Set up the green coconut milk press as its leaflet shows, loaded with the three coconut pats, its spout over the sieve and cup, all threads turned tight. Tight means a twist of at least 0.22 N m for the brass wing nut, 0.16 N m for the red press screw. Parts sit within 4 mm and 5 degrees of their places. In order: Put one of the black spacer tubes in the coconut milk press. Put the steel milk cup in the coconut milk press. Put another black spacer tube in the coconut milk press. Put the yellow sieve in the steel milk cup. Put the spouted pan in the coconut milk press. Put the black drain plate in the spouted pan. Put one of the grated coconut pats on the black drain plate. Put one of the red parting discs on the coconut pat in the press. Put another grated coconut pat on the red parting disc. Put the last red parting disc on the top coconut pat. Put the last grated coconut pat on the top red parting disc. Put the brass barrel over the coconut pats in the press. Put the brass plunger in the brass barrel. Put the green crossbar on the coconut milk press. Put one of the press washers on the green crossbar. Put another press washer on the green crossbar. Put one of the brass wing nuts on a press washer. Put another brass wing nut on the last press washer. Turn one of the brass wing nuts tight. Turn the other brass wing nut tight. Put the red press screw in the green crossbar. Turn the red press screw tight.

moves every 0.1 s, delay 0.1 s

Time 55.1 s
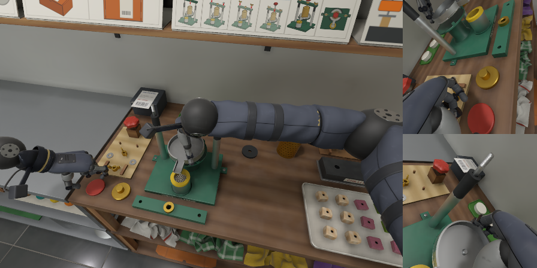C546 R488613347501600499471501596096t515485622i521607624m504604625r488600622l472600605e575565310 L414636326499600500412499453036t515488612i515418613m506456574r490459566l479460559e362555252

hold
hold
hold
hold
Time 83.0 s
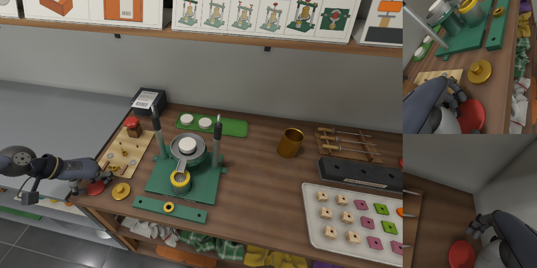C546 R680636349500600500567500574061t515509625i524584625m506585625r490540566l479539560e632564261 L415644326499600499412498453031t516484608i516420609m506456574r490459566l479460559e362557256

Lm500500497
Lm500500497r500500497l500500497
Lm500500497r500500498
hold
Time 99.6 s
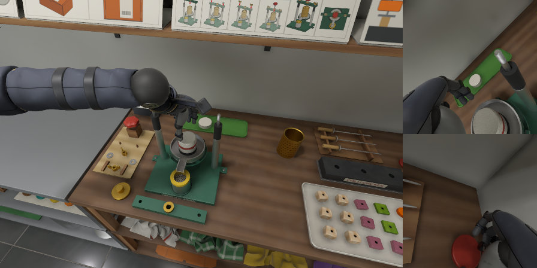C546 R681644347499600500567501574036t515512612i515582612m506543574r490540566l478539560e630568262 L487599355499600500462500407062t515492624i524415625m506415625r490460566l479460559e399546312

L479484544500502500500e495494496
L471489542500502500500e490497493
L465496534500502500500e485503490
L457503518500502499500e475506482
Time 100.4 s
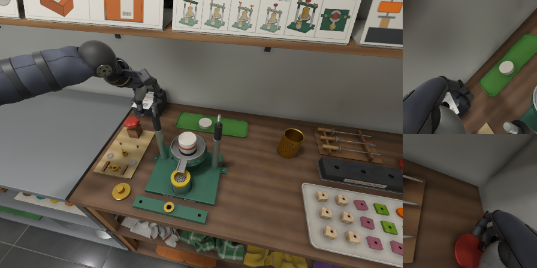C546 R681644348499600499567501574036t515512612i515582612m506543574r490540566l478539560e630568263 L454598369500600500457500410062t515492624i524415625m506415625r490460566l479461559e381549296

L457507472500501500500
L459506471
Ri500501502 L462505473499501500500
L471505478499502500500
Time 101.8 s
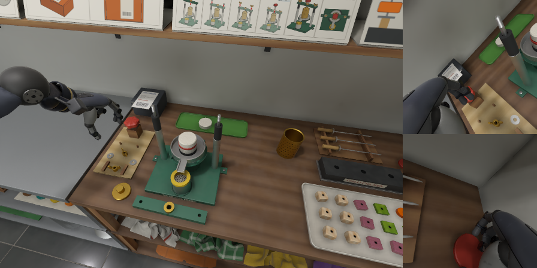C546 R681644348499600499567501574036t515512612i515582613m506543574r490540566l478539560e630568263 L430602353500600500455500411062t515492624i524415625m506415625r490460566l479461559e366553271

hold
Ri501496496
Rt499500500i500499501 L500500499
Rt499501501i500498501m500500498r500500498l501500498
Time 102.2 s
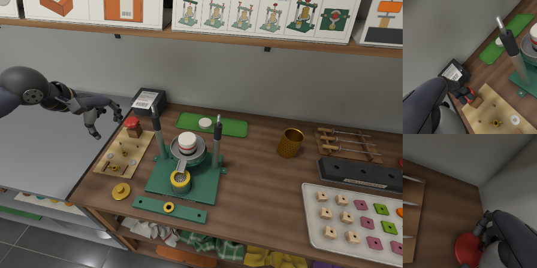C546 R681644347499600499567502574031t516516608i516580609m506543574r490540566l478539560e630568263 L430602353500600500455500411062t515492624i524415625m506415625r490460566l479461559e366553271

Rt499502500i500497500m500500497r500500497
Rt500502499m500500497l501500497
Rm500500497r500500497
Rl500501498
Rm500500498
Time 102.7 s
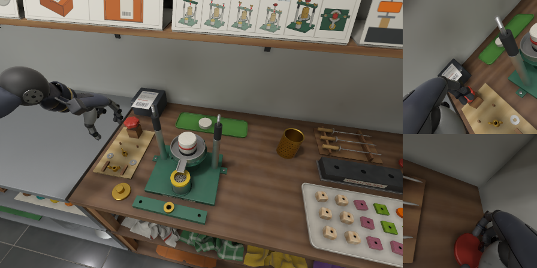C546 R681644347499600499567502574031t516515608i516579610m506543570r490540562l479539556e630568263 L430602353500600500455500411062t515492624i524415625m506415625r490460566l479461559e366553271

hold
R500497499
R500491499
R500490500
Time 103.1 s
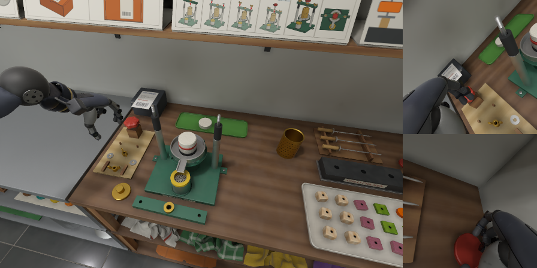C546 R681643347499600499567502574031t516515608i516580610m506543569r490540561l479540556e631567262 L430602353500600500455500411062t515492624i524415625m506415625r490460566l479461559e366553271

R500494500
hold
hold
hold
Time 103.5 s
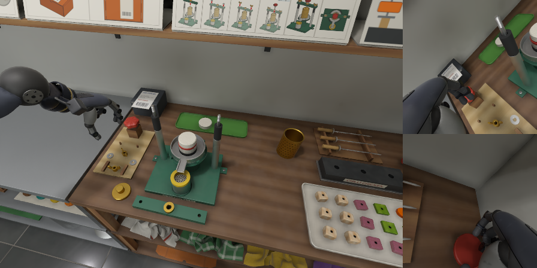C546 R681641347499600499567502574031t516515608i516580610m506543569r490540561l479540556e631566262 L430602353500600500455500411062t515492624i524415625m506415625r490460566l479461559e366553271

R495488498
R488476496
R477467492
R465466489
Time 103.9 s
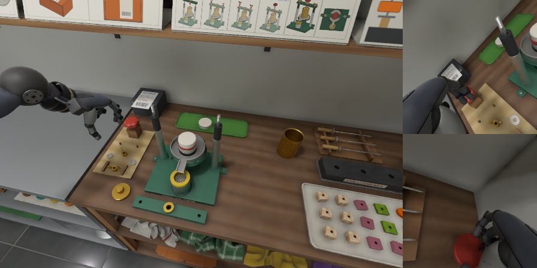C546 R675632346499600499567501574031t516515608i515580610m506543569r490540561l479540556e634561255 L430602353500600500455500411062t515492624i524415625m506415625r490460566l479461559e366553271

R458467489
R455470490
R454473492
R452475494
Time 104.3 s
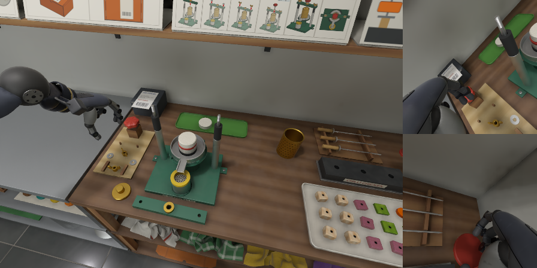C546 R657619341499600499567501574031t516515608i515580610m506543569r490540561l479540556e637557243 L430602353500600500455500411062t515492624i524415625m506415625r490460566l479461559e366553271

R450476496
R450477497
R450478499
R449480501e498493511 Le500501500
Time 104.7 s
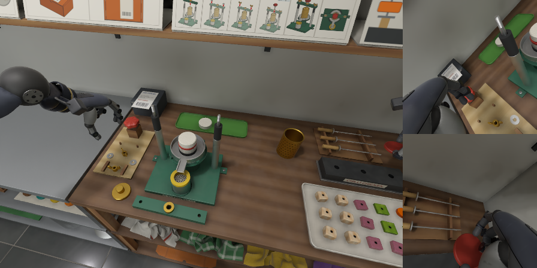C546 R635609340499600499567501574031t516515608i515580610m506543569r490540561l479540556e637555243 L430602353500600500455500411062t515492624i524415625m506415625r490460566l479461559e366553271

R449480502
R448481504
R448482505
R449482507
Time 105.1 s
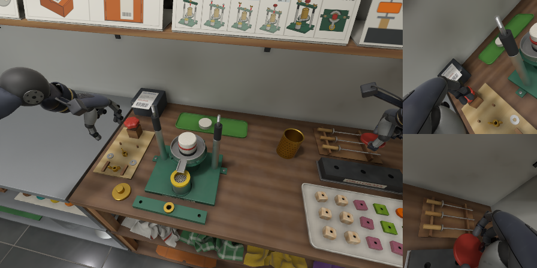C546 R613601341499600499567501574031t516515608i515580610m506543569r490540561l479540556e635553252 L430602353500600500455500411062t515492624i524415625m506415625r490460566l479461559e366554271

R449483508e489491533
R449484509e485488537
R449484509
R448484509
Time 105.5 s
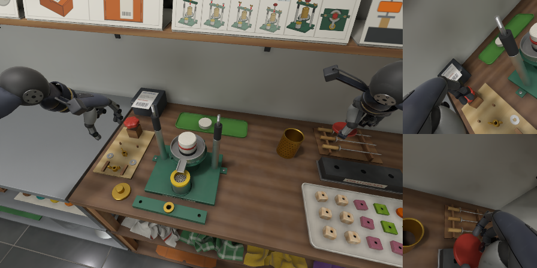C546 R590593345499600499567501574031t516515608i515580610m506543569r490540561l479540556e629548267 L430602353500600500455500411062t515492624i524415625m506415625r490460566l479461559e366554271

R448485510
R449486511
R449487511
R448488510
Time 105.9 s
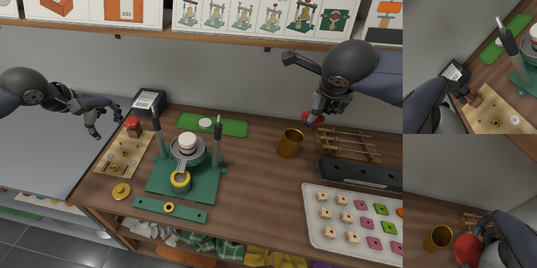C546 R568587349499600499567502574031t516515608i515580610m506543569r490540561l479540556e617544284 L430602353500600500455500411062t515492624i524415625m506415625r490460566l479461559e366554271

R448488510
R447489511e460481530
R447490510e457473525 Le499497501
R447491509e455472521
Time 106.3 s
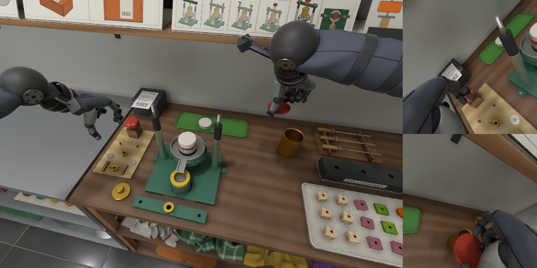C546 R545582354499600499567502574031t516515608i515580610m506543569r490540561l479540556e600536297 L430602353500600500455500411062t515492624i524415625m506415625r490460566l479461559e366553271

R448492508e455480519
R447494508e453488518
R447497506e450486514
R447501503e450488511
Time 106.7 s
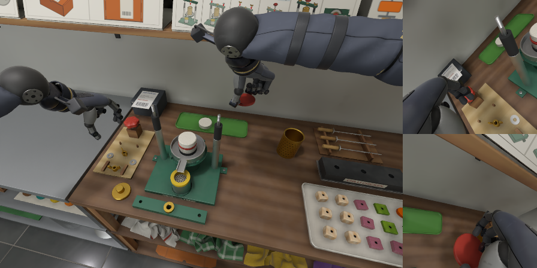C546 R522580357499600498567502574031t516515608i515580610m506543569r490540561l479540556e578529305 L430602353500600500455500411062t515492624i524415625m506415625r490460566l479461559e366552271

R447505499
R448511495
R452519490e460515508
R458527486e465521507
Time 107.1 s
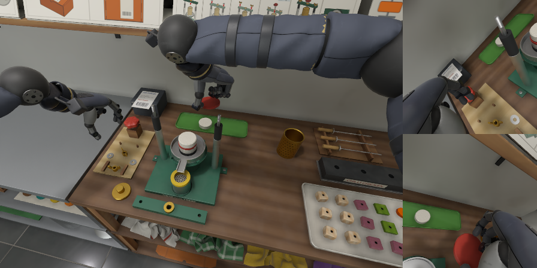C546 R499585355499600499567502574031t516515608i515580610m506543569r490540561l479540556e558531309 L430602353500600500455500411062t515492624i524415625m506415625r490460566l479461559e366552271

R469536484
R479540484e483529506
R488535489e491532506
R495526494
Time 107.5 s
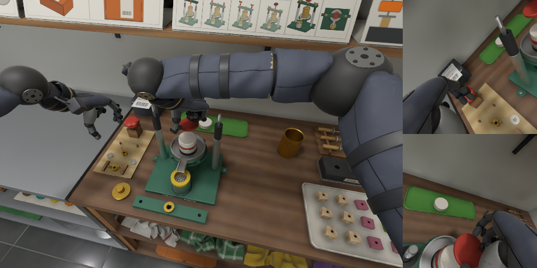C546 R489600349499600499567502574031t516515608i515580610m506543569r490540561l479540556e550543312 L430602353500600500455500411062t515492624i524415625m506415625r490460566l479461559e366552271

R499514498
R500504499
hold
hold
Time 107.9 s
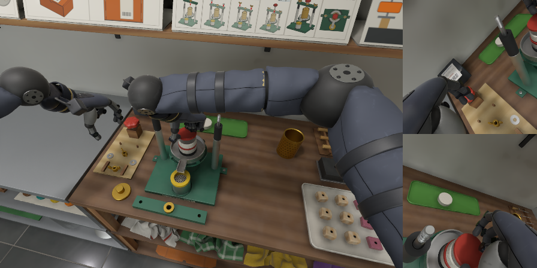C546 R488604349499600499567502574031t516515608i515580610m506543569r490540561l479540556e550545312 L430602353500600500455500411062t515492624i524415625m506415625r490460566l479461559e366553271

hold
hold
R500505500
R500510500
R500510500e500511501
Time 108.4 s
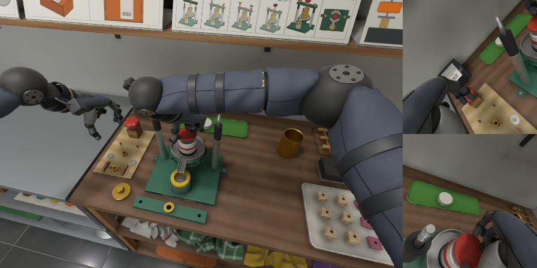C546 R488606349499600499567502574031t516515608i515580610m506543569r490540561l479540556e549546312 L430602353500600500455500411062t515492624i524415625m506415625r490460566l479461559e366553271

R500507500e500512501
R501504500
Rt500501500
R500499500i500499500
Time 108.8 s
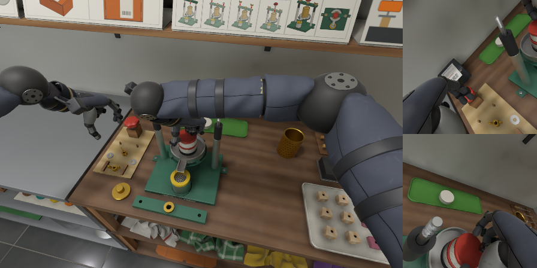C546 R488608349499600499567502574031t516515608i515579609m506543569r490540561l479540556e550549312 L430601353500600500455500411062t515492624i524415625m506415625r490460566l479461559e366552271

R500498500t500499501i500501501
R500498500t500498503i500503504
Rt500497504i500503505
Rt499497503m500500502r500500502l500500502
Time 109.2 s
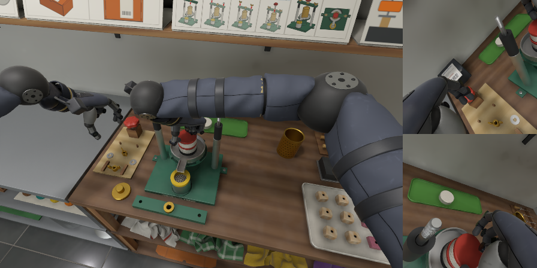C546 R488607349499600499567502574035t516513611i515583614m506543569r490540561l479540556e550549312 L430601353500600500455500411062t515492624i524415625m506415625r490460566l479461559e366552271

Rt500498503i500500501m500500504l500499502
R500498501t500499502m500500504l500499503
R501489503t500499501r500500502
R504480508
R515479520m500500501r500500502l500500501
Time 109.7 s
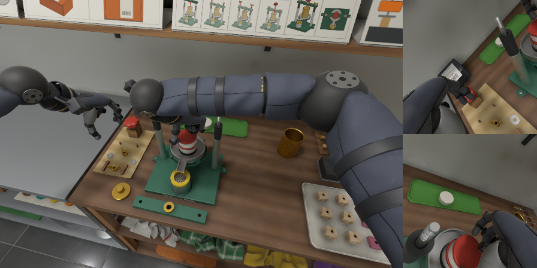C546 R489604350499600499567502574037t515511613i515582614m506543573r490540564l479539559e550546312 L430602353500600500455500411062t515492624i524415625m506415625r490460566l479461559e366552271

R527484529501500500500
R539492528
R547499521 L502500502500499500500
R551503513 L508500508500493500500
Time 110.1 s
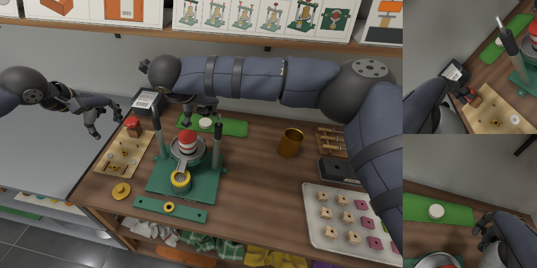C546 R502599361499600500567501574037t515511613i515582614m506543574r490540566l478539559e562543312 L430602353500600500455500411062t515492624i524415625m506415625r490460566l479461559e366552271

R553505508 L516501516500487500500
R554507505 L527503525500484500500
R553508504500500499500 L536504531500483500500i500499500
R553510503 L541504533500483500500
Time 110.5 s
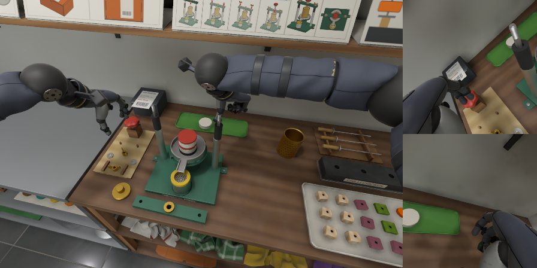C546 R524601364499600500567501574037t515511613i515582614m506543574r490540566l478539559e582544308 L439603361500600500473500404062t515492624i524415625m506415625r490460566l479461559e374551286

R553510501 L543503532501483500500e540493551
R552510500 L545503529501483500500e544494548
R552510499 L547503526501482500500t500501500m500499500
R552512499 L548504523501482500500
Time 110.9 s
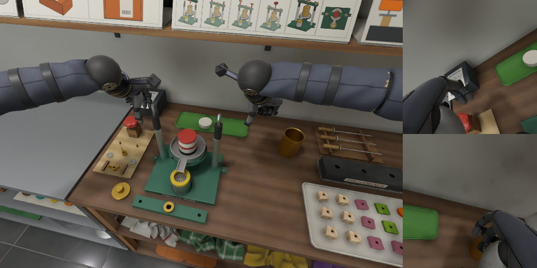C546 R547605365500600500567500574037t515511613i515582614m506543574r490540566l478539559e599545300 L458604374500600500499500400063t515492624i524414625m506415625r490460566l479461559e392550307

R551514499 L549505521501482500500
R550514499 L550505519500482500500e561500532
R547514498 L550507518500482500500i500499500m500499500
R537512498 L549508518501482500500
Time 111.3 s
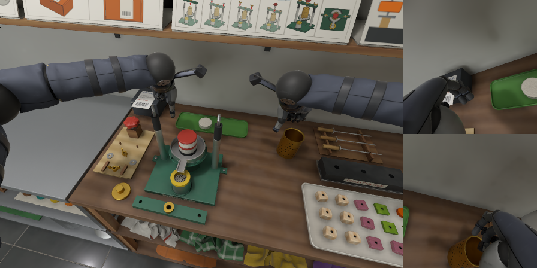C546 R569611364500600500567500574037t515511613i515582614m506543574r490540566l478539559e613548290 L479607384500600499526499403064t515493624i524414625m506414625r490460566l479461559e418550321

R525509499 L547513517501482500500
R512505500 L542520520500482500500
L535529522500484500500t500501500
L523537520501487500500
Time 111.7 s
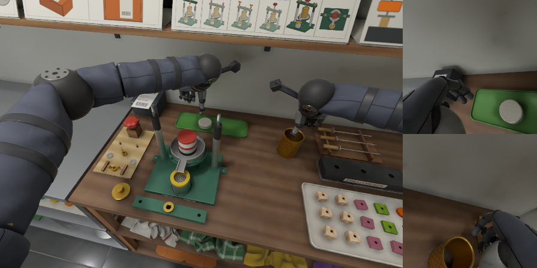C546 R579615364500600500567500574037t515511613i515582614m506543574r490540566l478539559e616550286 L498614392500600499551499414065t515493624i524413625m506413625r490460566l479461559e448557325

L512541516501491500500
L504536510501495500500
L500527505501498500500
L498514502501499500500
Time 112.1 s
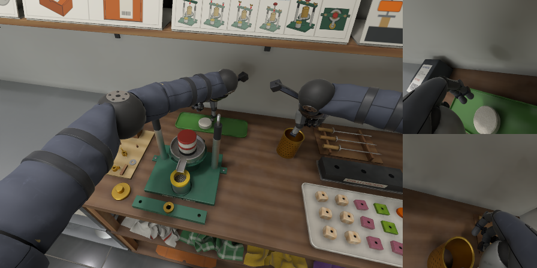C546 R579615364500600500567500574037t515511613i515582614m506543574r490540566l478539559e616550286 L504630398500600499561500421065t515493624i524413625m506413625r490460566l479461559e461567322

L498504501
hold
hold
hold
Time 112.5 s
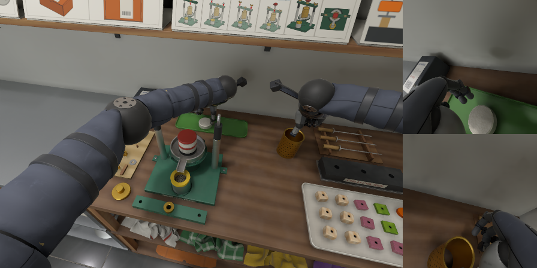C546 R578615364500600500567500574037t515511613i515582614m506543574r490540566l478539559e616550287 L503632398500600500562500421065t515493624i524413625m506413625r490460566l479461559e462568322

L500500500
L500504500
L500511499
L500516499
L500515499
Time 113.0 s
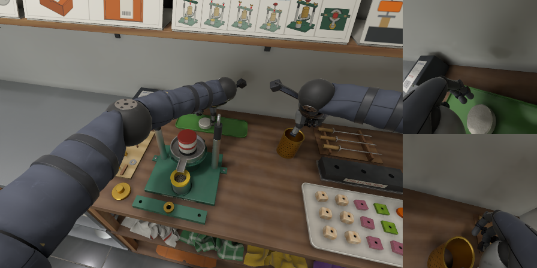C546 R578615364500600500567500574037t515511613i515582614m506543574r490540566l478539559e616550287 L503635398500600500562500421065t515493624i524413625m506413625r490460566l479461559e463570322

L500511499
L500505500
hold
hold
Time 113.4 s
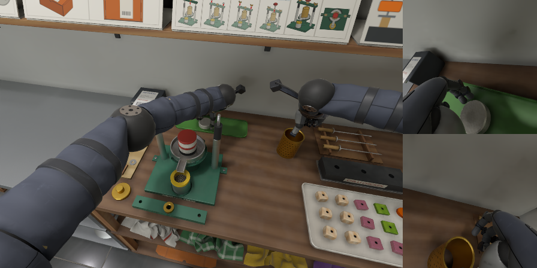C546 R578615364500600500567500574037t515511613i515582614m506543574r490540566l478539559e616550287 L503639398500600500562500421065t515493624i524413625m506413625r490460566l479461559e464572321

Lt500495500i500505500m500505500
hold
Li500505500m500505500
Lt500496500i500505500m500505500
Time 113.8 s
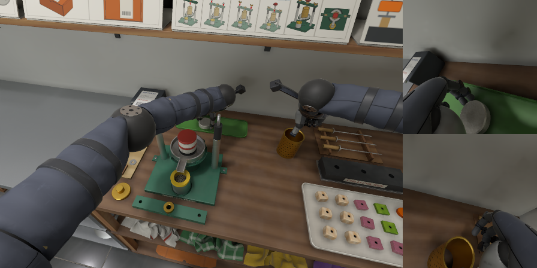C546 R578615364500600500567500574037t515511613i515582614m506543574r490540566l478539559e616550287 L503639398500600500562500421056t515489624i524418625m506418625r490460566l479461559e464572321

Lt500496500i500505500m500505500
Lt500496500i500505500m500505500
Lt500501500i500501500m500505500
Lt500496500i500501500m500501500
Lt500494500i500502500r500500497l500500498
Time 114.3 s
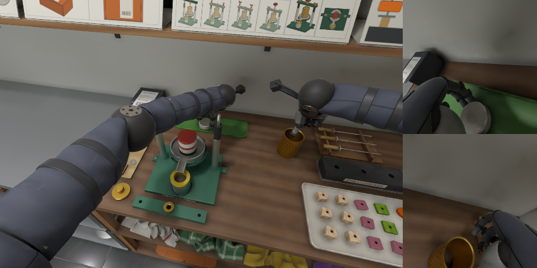C546 R578615364500600500567500574037t515511613i515582614m506543574r490540566l478539559e616550287 L503639398500600500562500421051t515489625i524422626m506423625r490460566l479461559e464572321

Lt500492499i499503499m500501499
Lt500494499r500500497l501500497
Lm500503499r500500497
Ll500499498
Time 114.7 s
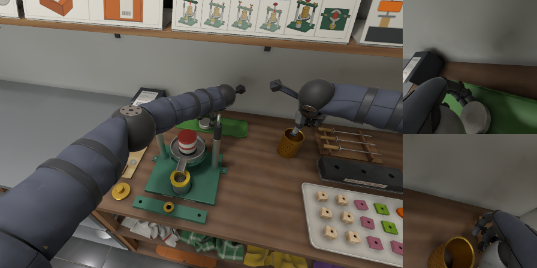C546 R578615364500600500567500574037t515511613i515582614m506543574r490540566l478539559e616550287 L503639398500600500562500421050t515487624i523422625m506422625r490460562l479461556e464572321

Li500503500r500499498
hold
Rt500499501i500501501m500500501
Rt501495505i501507506m500501511
Rt503488509i503515510m499510532
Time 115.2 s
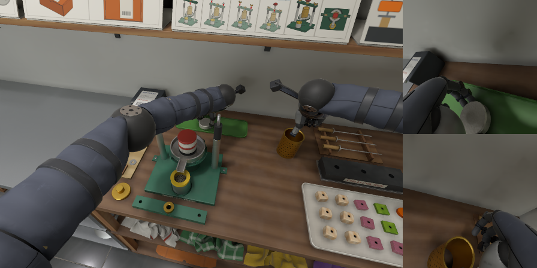C546 R578615364500600500567500574038t515510614i515583615m506543575r490540566l478539559e616550287 L503639398500600500562500421050t515487624i524422625m506422625r490460561l478460555e464572321

Rt499482509i504519508m499538546
Rt497484504i506514503m501559537
Rt499490501i506506501m501544518
Rt500495499i504502500m501525502
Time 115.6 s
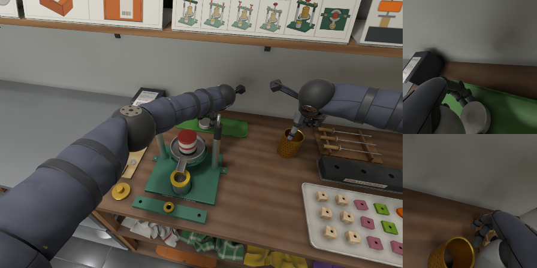C546 R578615364500600500567500574091t515491624i521604624m506589625r490540566l478539559e616550287 L503639398500600500562500421050t515487624i524422625m506422625r490459561l478460555e464572321

Rm500511500
hold
Rt500509502i500496501m500495500 L500498500
Ri500495501m500496500 L500488499
